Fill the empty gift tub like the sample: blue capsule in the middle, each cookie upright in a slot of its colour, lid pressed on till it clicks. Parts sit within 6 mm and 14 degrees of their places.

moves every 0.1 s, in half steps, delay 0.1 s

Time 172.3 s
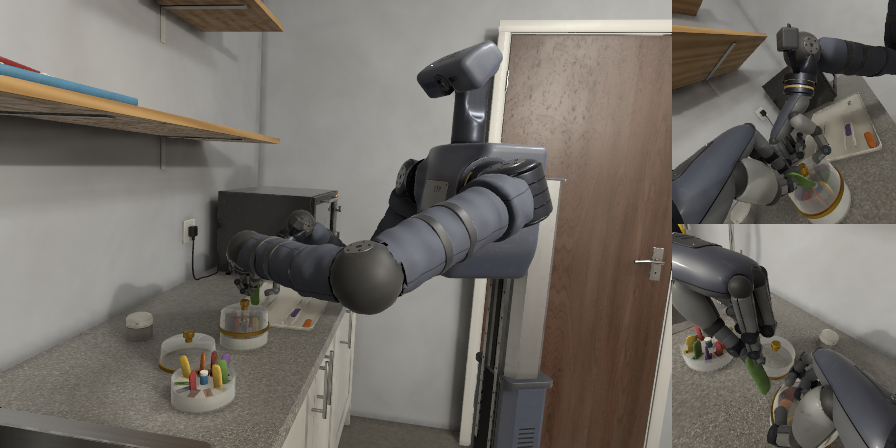C508 R452584509506592461402499482016t517525606i517568608m506543574r490541565l478539559e525581579 L450571494493586550522550416000t515463625i517449625m507456565r490459558l478459553e507537389

R543522563503444525500r500499501 L456498417475504497500
R549526562503440525500 L446506408471504497500
R550530560503438525500e557444583 L441514403469504497500
R550534555503438525500e552448565 L442518405471506499500
R550536553504438526500e544452549 L446522410473506498500
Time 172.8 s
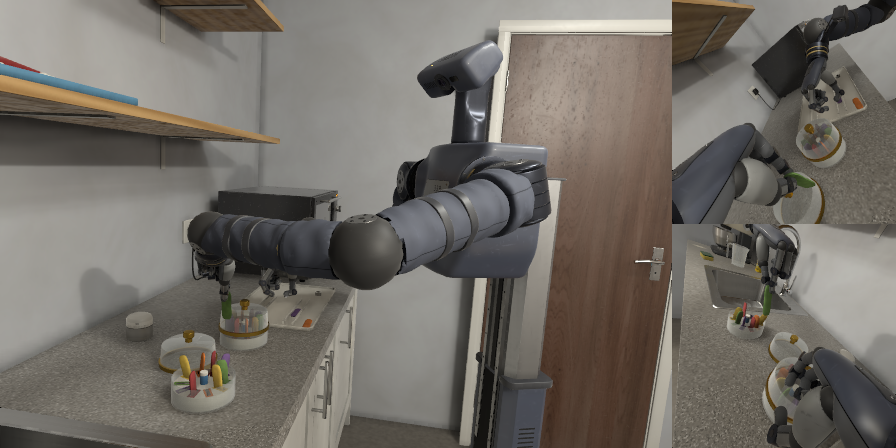C508 R464590526504595468425482437016t517525606i517568608m506543574r490540566l478539559e541569603 L438571471496596529520529406000t515463625i517449625m507456565r490459558l478459553e505528387

R550536553504438526500e538462534 L451524421473504498500
R548538550503442525500 L463524440478502498500
R544538540502446521500 L475524458485502500500t503489497i501504499r500499500
R534534530502456516500 L485514480491502499500
R521528520502468514500 L495506493496500500500
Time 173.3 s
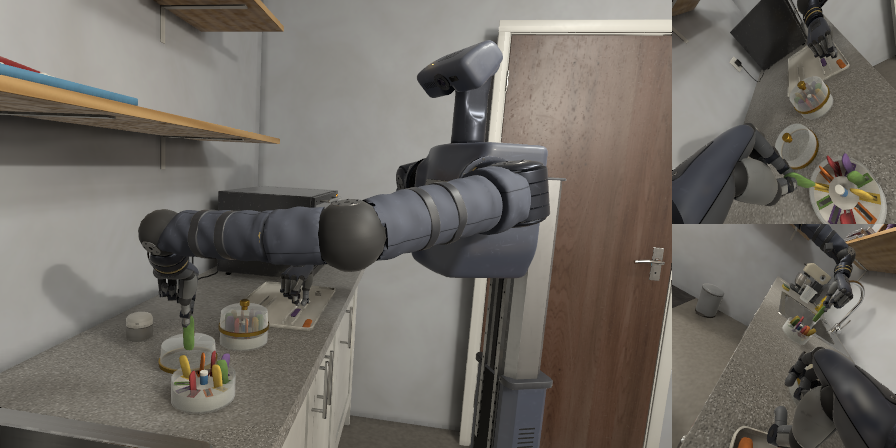C508 R477600539499596472474472408016t517525606i517568608m506543574r490540566l478539559e551560611 L427578451499600509516509402000t515463625i517449626m507456565r490458558l478459553e500524393

R510518509501482508500
Li501507498
hold
hold
hold
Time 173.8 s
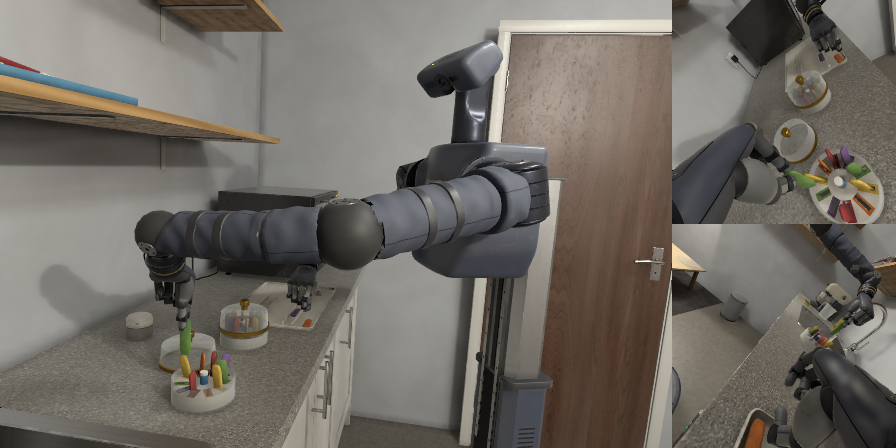C508 R479604542497596472490472405016t517525606i517568608m506543574r490540566l478539559e551560611 L426579450499600507516507402000t516462625i517447626m507456565r490458558l478459553e500524394

R500512500 L499508498501492502500
R500526500502500499500 L499518496501484504500
R500532500 L500524496501480504500e514504477
R500530500 L500526496501478504500
R498530501 L501538497501486502500
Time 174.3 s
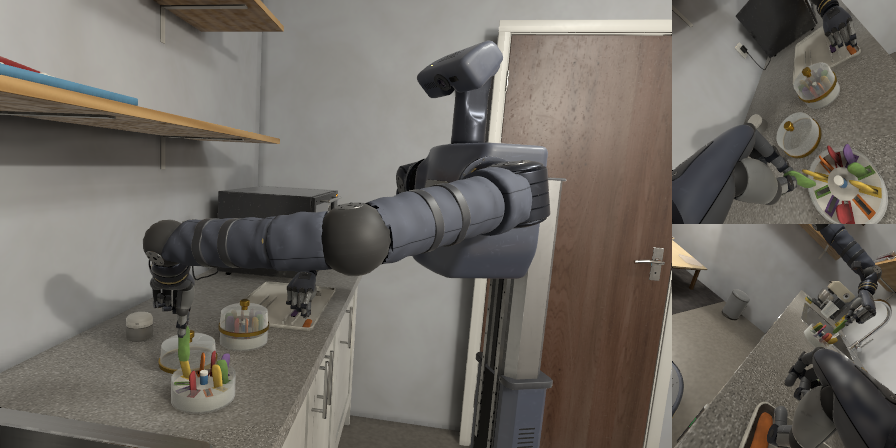C508 R479610542497596473490473404016t517525606i517568608m506543574r490540566l478539559e551562610 L426583450496600508528508404000t516462625i517447626m507456565r490458558l478459553e502525391

R500526500 L500550500
R500520500 L499546503
R500512500 L499532503
R500506504 L500528500
R503502512 L501530497
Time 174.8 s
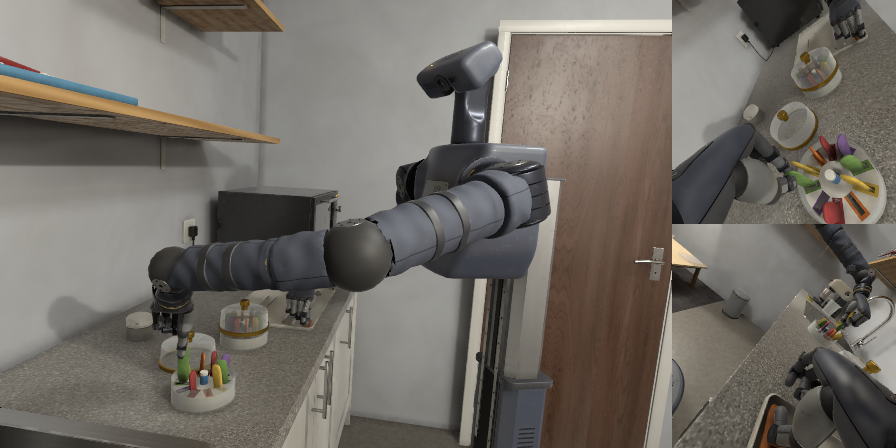C508 R479615542497596473490473404015t517526606i517568608m506543574r490540566l478539559e551565608 L425593450495600508531509405000t516462625i517447626m507456565r490458558l478459553e503531391

R504502520 L502528499
R503502529t500499500 L501520502t502493497i500505498
R505502539 L498512501t501498499i500502499
R508502546 L500504500t500501500i500499500
R510502556 Lt500501500i500496501
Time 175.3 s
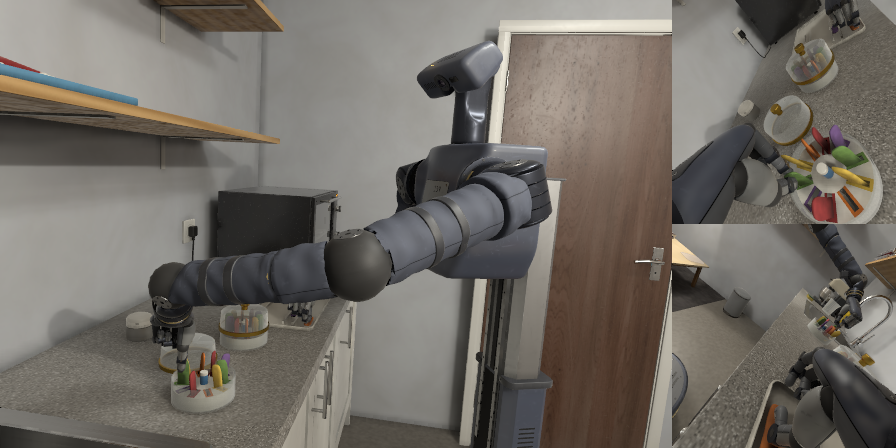C508 R480615549497596473490473404015t517526606i517568608m506543574r490540566l478539559e553562610 L425599449495600508531509405000t515464625i517449625m507456565r490458558l478459553e503534393

R509502565 Lt500501500i500494501
R510502574 Lt500503500i499492501
R510502578t500498501 L498498501t500502499i498488501m500501504r500500502l500500502
R511502580 L498490501t500500499i498491500m500500506l500500503
R511502580 L500480500t500498499i499494500m500500506r500503504l500501503
